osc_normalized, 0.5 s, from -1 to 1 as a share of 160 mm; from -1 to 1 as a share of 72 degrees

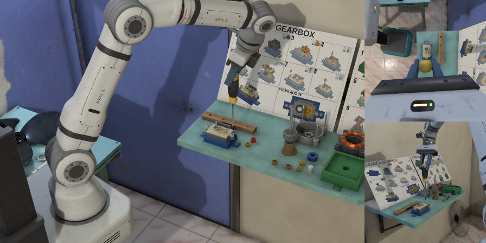R 557 -139 243, -10 37 -93, 97 25 0, 31. Camera -559 -1036 1108, 58 58 -58, 68 -73 -5

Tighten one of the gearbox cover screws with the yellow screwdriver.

[-0.006, 0.014, -0.061, 0.000, 0.000, 0.000, 0.60]
